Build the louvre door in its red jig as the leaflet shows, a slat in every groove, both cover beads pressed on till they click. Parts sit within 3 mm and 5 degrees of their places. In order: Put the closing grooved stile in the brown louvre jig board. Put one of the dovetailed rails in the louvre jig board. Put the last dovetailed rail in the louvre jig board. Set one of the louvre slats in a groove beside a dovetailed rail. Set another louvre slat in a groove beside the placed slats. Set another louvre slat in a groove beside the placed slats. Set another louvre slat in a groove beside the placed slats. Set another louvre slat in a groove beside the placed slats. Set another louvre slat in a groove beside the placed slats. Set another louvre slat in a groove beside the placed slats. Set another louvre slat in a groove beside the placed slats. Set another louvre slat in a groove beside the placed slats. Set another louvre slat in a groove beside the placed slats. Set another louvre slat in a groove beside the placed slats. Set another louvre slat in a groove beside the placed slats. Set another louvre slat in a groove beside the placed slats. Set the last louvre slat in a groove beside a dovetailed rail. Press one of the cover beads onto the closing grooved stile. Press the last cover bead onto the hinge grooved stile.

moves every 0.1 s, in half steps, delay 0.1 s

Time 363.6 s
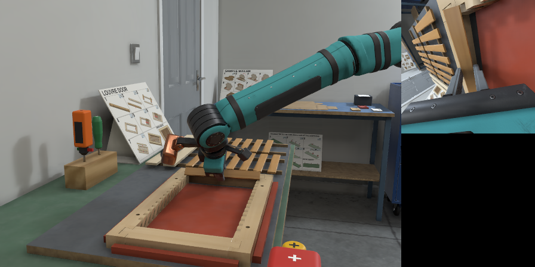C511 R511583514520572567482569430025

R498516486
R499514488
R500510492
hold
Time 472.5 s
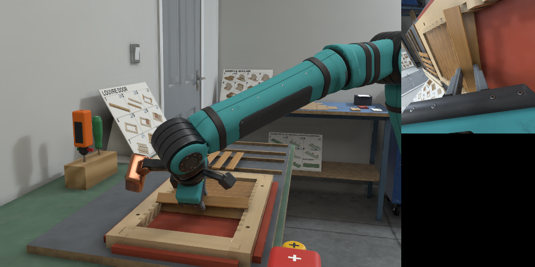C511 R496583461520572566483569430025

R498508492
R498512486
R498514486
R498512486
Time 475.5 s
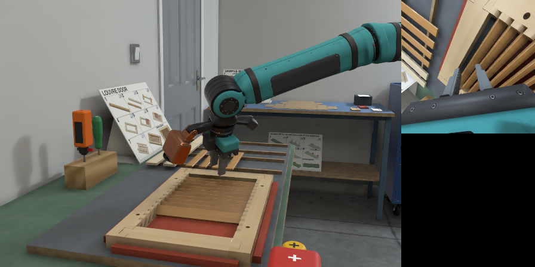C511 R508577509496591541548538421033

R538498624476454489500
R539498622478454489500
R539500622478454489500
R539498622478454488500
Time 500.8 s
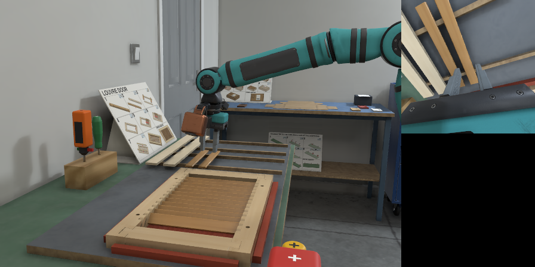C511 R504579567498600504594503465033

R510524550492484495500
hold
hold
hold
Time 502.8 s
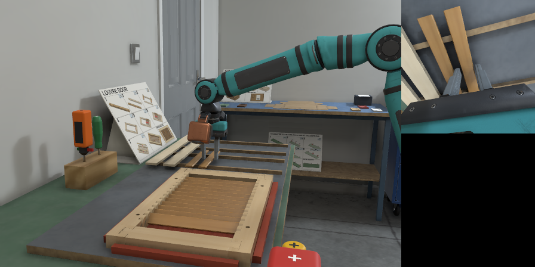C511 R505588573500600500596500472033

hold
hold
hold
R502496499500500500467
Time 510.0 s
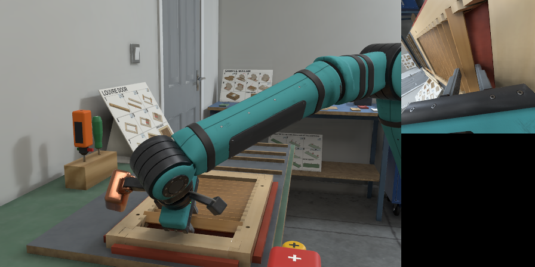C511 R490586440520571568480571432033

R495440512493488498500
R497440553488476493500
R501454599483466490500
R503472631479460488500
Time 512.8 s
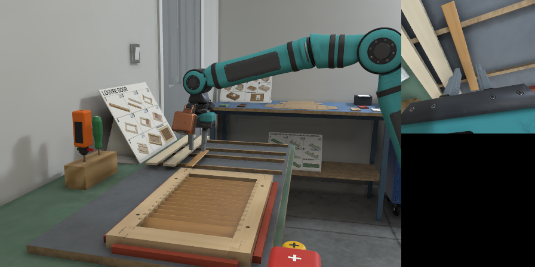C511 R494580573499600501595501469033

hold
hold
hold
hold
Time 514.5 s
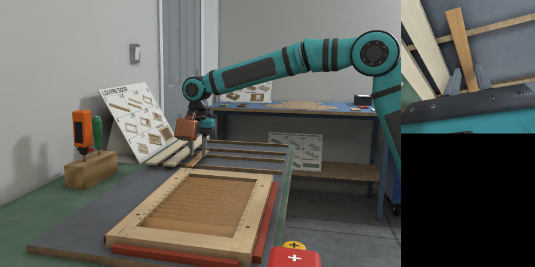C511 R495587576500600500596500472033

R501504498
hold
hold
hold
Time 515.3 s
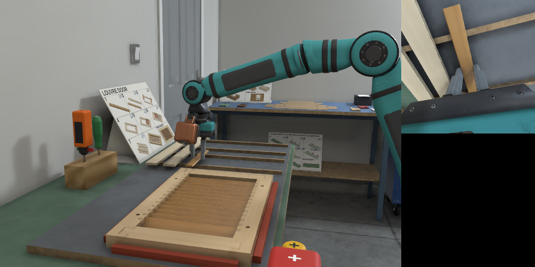C511 R494589576500600500596500472025

R502494499
R503472497
R502450487502504501500
R499440454507514504500
R496446416514526506500
R493464383520534511500
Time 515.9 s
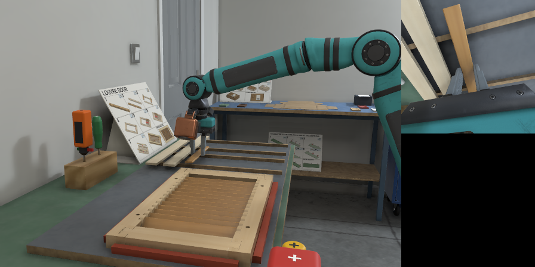C511 R495584574499600501596501470025

R493478363521540512500
R492488357523542514500
R494492353522544514500
R494492352524544515500
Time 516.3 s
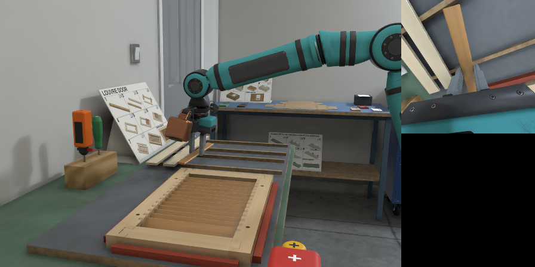C511 R493579556496599512588509453025

R494492350523544514500
R494494349523544513500
R494494351524544515500
R495494352523546515500
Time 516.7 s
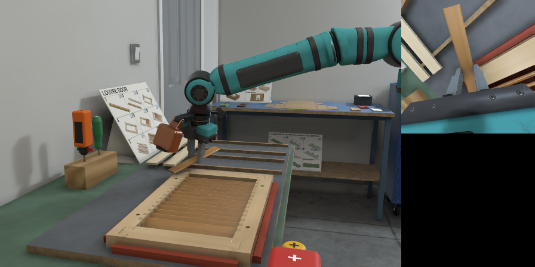C511 R492579534494596526574522436025

R496494351522546515500
R497492352523546513500
R496492351523544514500
R497494352523544512500
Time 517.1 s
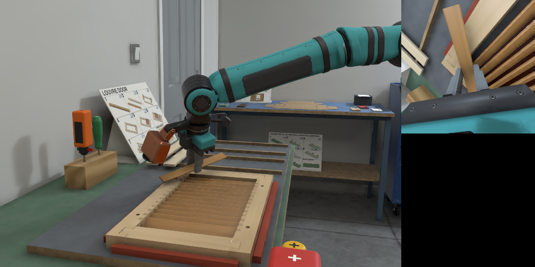C511 R491578511495592539555535424025

R498494353523544513500
R499494352524546514500
R498492352524546514500
R498492351525546513500
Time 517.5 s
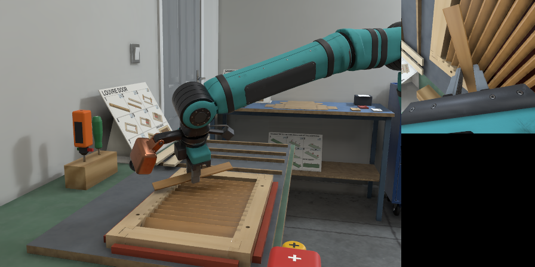C511 R490578489499586551533548419025

R499492351523546512500
R500494351523546513500
R502494351524544513500
R501498357523544511500
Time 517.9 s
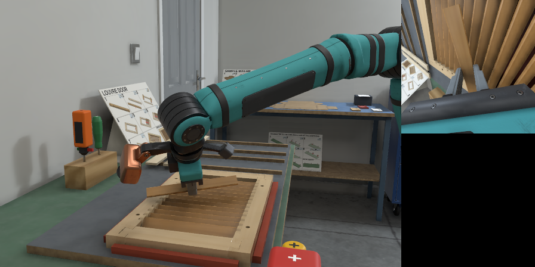C511 R490577466507579561510560420025

R502504366521540511500
R501516390518534508500
R501526420512524505500
R501524453508516503500
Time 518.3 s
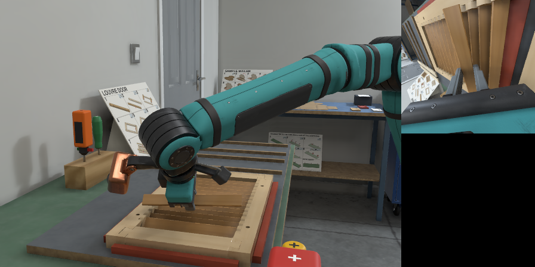C511 R489577445516573567489569428025

hold
hold
hold
hold
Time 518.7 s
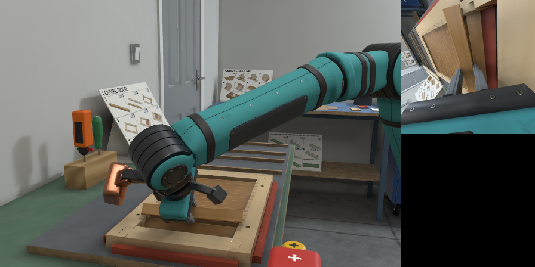C511 R489581439520570568483571432025

hold
R502498501
hold
R503498503
R503498505
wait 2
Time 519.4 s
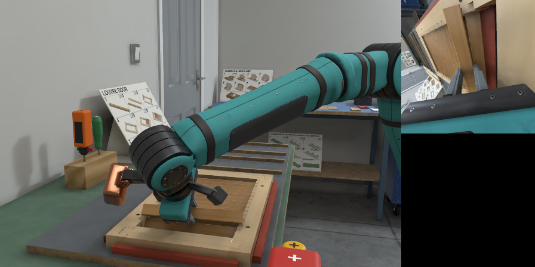C511 R490581439520570568483571432025

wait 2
R499500496498500500500
R498504492
R498506490
R498508490
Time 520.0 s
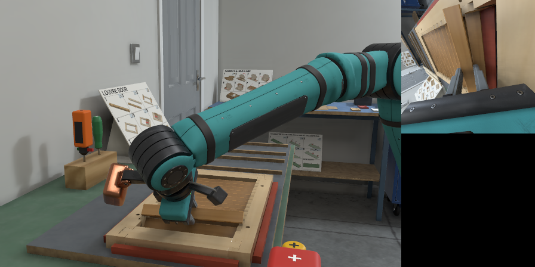C511 R489581439520571568483571431025

R497504495
R497502497
R498502499500502502500
R499504496501504504500
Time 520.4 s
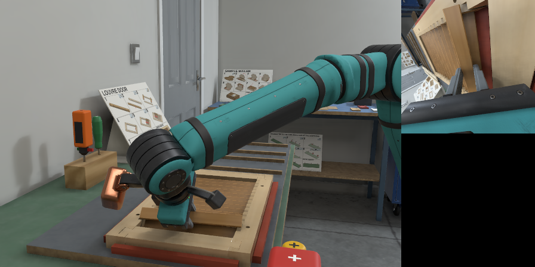C511 R489583438520571568483571431025

R499504494
R500506492
R500506494
R501504496
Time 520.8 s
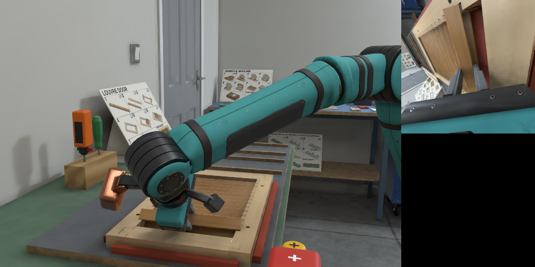C511 R488584437520571568481571432025

R501502498
hold
hold
hold
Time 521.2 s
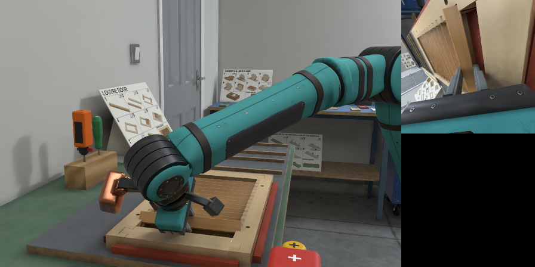C511 R488584436520571568481571432025

R502498501501500502510
R502498501501500502506
hold
hold
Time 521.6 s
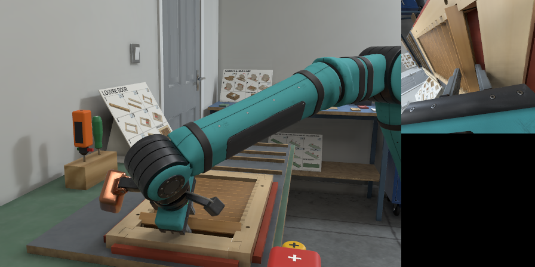C511 R488584436520571568481571432031

R502492499
R499474490
R494454485498498501500
R494440514495492497500
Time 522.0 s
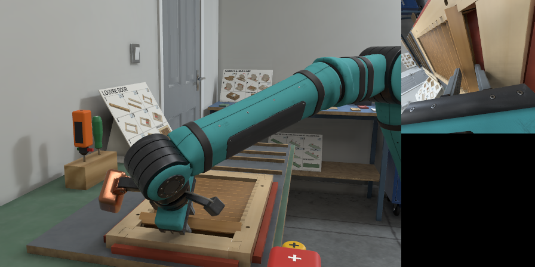C511 R488583435520571568481571432031

R493440556490482494500
R495454605485474492500
R499474634484468492500
R498488649482464491500
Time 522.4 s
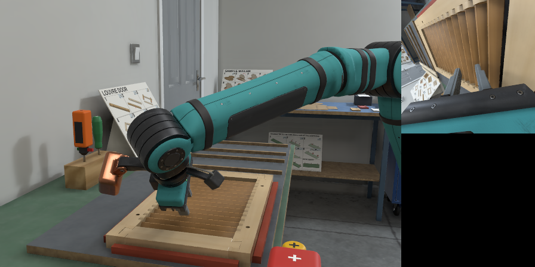C511 R486575446515574565491567426031

R500498655481462490500
R501498658479462491500
R501500658480462492500
R501500658481464491500
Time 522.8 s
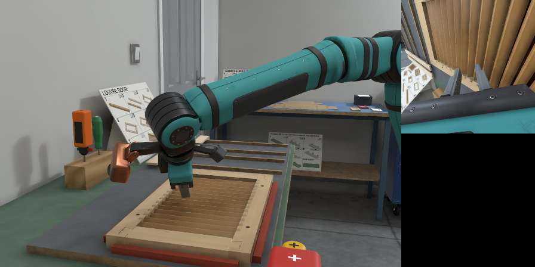C511 R486575466508579560507560420031

R500500657481464492500
R502500657481462490500
R502500657481462491500
R502500657482462490500
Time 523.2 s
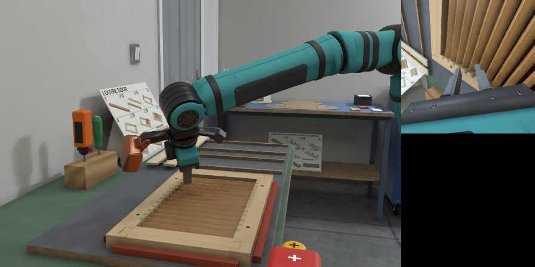C511 R486576490501585553526551418031

R501498658482464491500
R502500657480464490500
R503500656480464491500
R503498656480462491500
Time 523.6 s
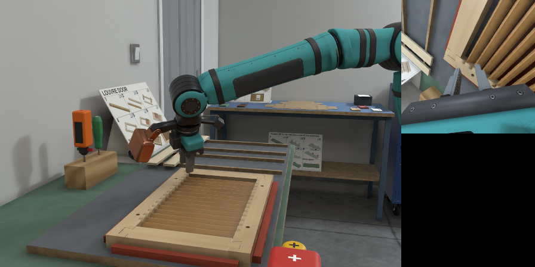C511 R486576513497590544544540420031

R503498655482462491500
R502498655481462492500
R504500657482464491500
R505500656482464490500
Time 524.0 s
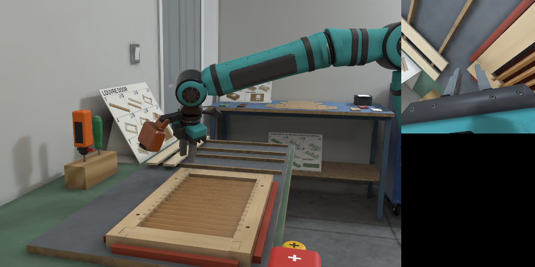C511 R486576536494594533561530427031

R505500657482464490500
R503498654481462490500
R505500654482462489500
R505500654481464490500
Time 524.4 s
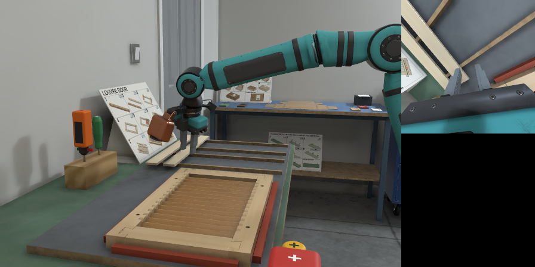C511 R486577560493597522576519438031

R506500655483464491500
R506500655481464491500
R505498653482464490500
R506502651482464489500
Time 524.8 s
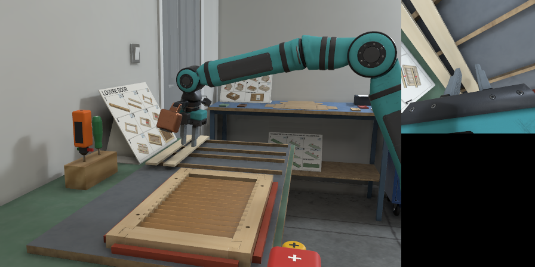C511 R487577584495599511587509452031

R505508641484466490500
R506520618488472492500
R506526588491478495500
R504522554
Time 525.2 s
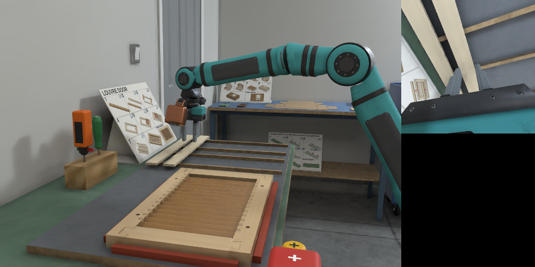C511 R487580606499600501595501469031

R502514527497494499500
hold
hold
hold
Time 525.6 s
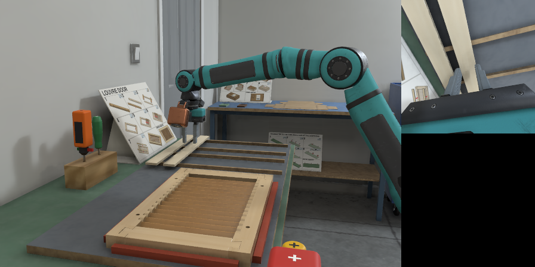C511 R487582609500600500596500471031

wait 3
R501496496
R500496494
hold
hold
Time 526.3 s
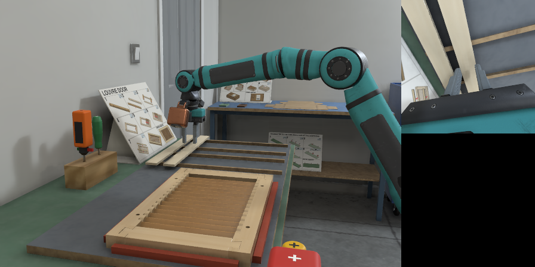C511 R487582609500600500596500471031

hold
hold
R501496498500500500519
hold
hold
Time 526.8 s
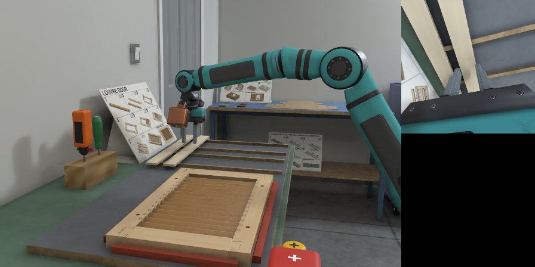C511 R487582609500600500596500471043

hold
R502502499
R502516499500498500500
R502528501
R502534499
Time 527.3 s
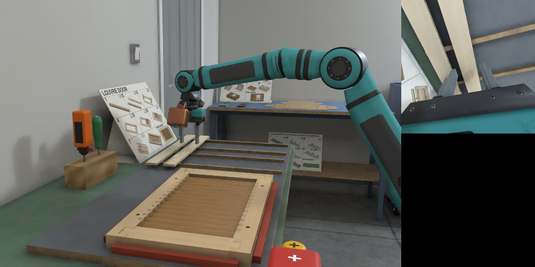C511 R487582609500600500596500471050

R502530499502498499500
hold
hold
R501500498500500500500
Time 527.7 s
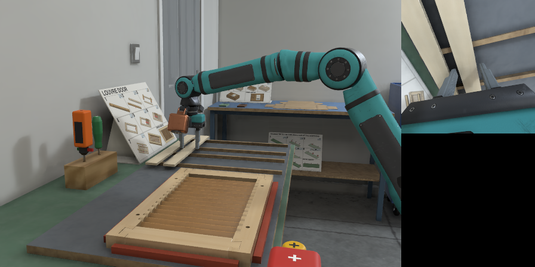C511 R487587609500600500596500472050

R501498498
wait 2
R502496499500500500460
R502496499500500500460
R502496499500500500460
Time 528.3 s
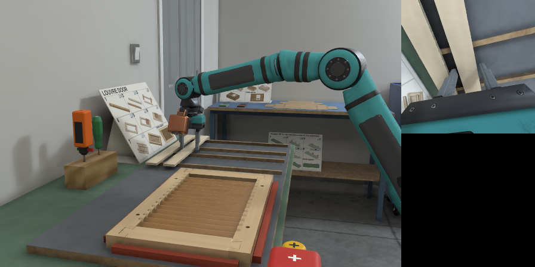C511 R487588609500600500596500472040

R501496498500500500490
R501486498500500500490
R501462498500500500490
R506440484
R515430452
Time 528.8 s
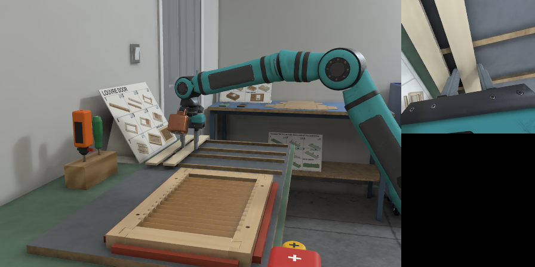C511 R487587609501600500596499472039

R524438416
R533458382
R537476362
R541488353
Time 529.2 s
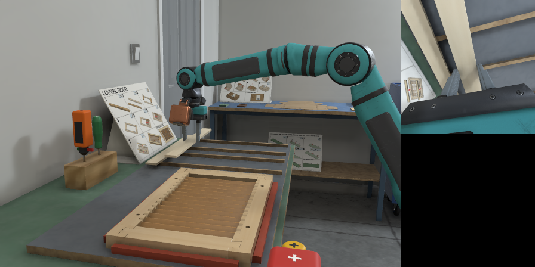C511 R490578600500600500596500472039

R542494349
R542496349
R544496348
R544496348
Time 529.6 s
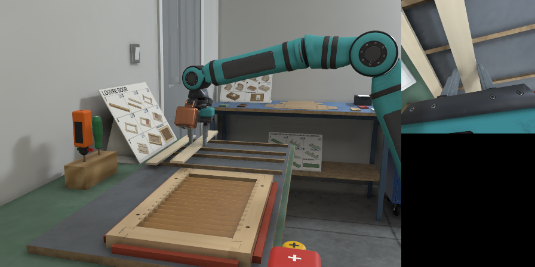C511 R495577578500600500596500472039

R544496348
R544496348
R542496349
R542496349
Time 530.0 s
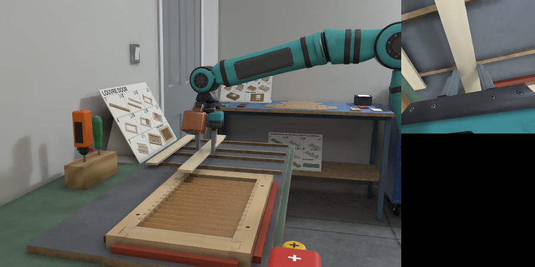C511 R502577555500600500596500472039

R542496349
R544496348
R544496348
R544496348
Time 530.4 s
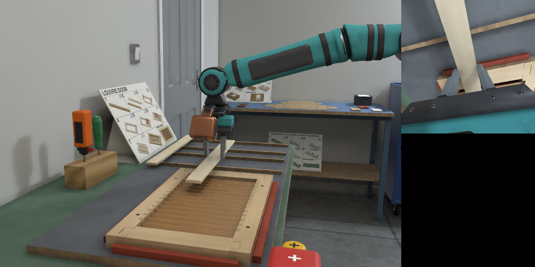C511 R508577533500600501596500472039

R542498349
R542498349
R542498349
R542496349
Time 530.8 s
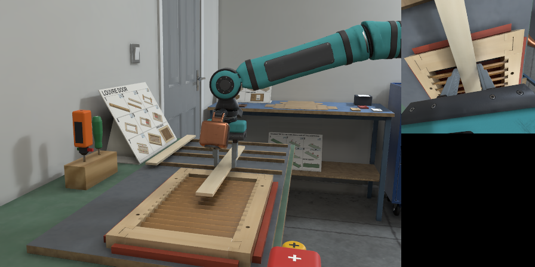C511 R514577510500600501596500472039

R542496349
R542496349498502501500
R542498350
R541500353
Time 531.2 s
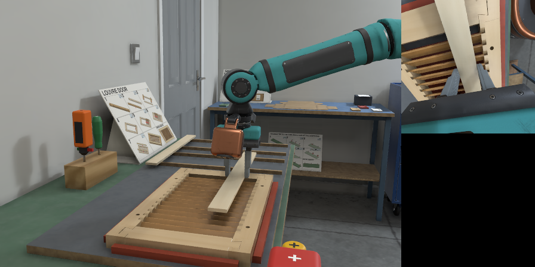C511 R520577487500600501596500472039

R538506368
R531518393
R521520425
R512516457
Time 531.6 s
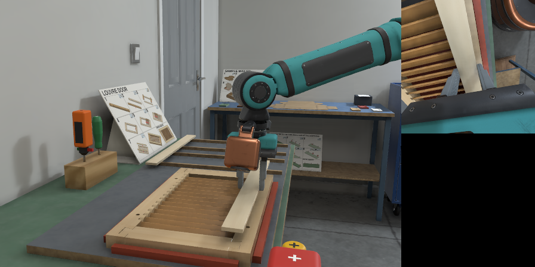C511 R526579465500600501596500471039

hold
hold
hold
hold
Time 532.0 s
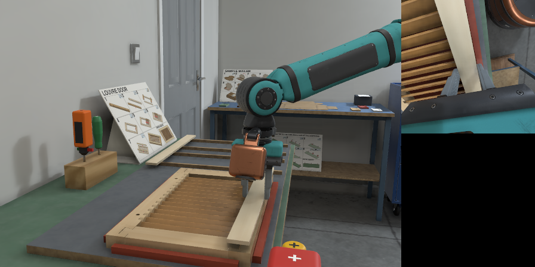C511 R527580461500600500596500471039

hold
hold
hold
R501498504
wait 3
R502496501
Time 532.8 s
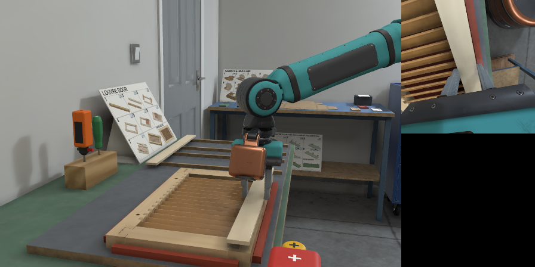C511 R527581461500600500596500471039

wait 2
R502504499500498500500
R502512499
R502518499
R502520499
R502514499
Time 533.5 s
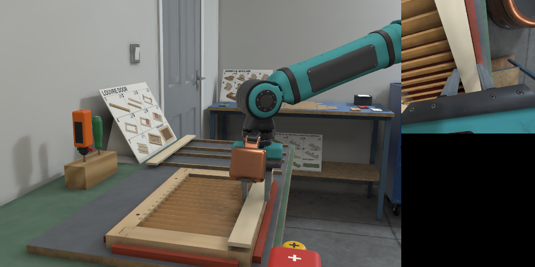C511 R527582461500600500596500472039

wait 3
R501508502
R501516502
R501522502
R502526501
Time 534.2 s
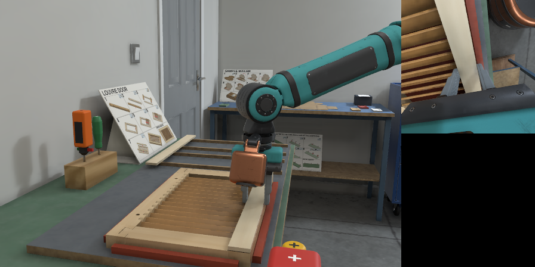C511 R527584461500600500596500472039

R502528501
hold
hold
hold
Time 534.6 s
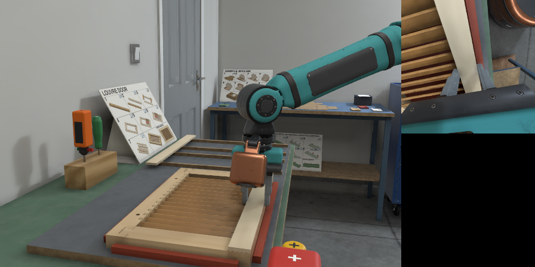C511 R527584461500600500596500472039

R501516502
R501506502
R501498502
R501492502
R502490501
hold
R502490501
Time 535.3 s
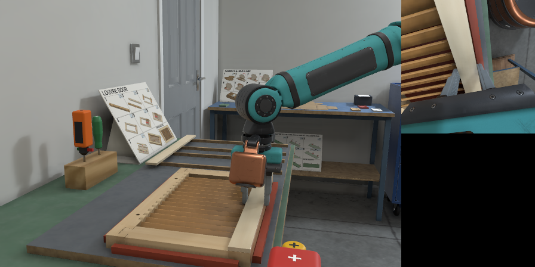C511 R527584461501600500596499472039

hold
hold
hold
R502492501500500500511
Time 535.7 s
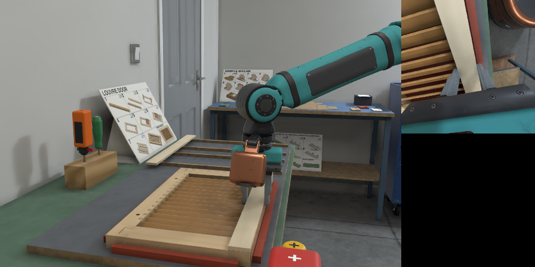C511 R527584461501600500596499472039

hold
hold
R500498500
R500496500
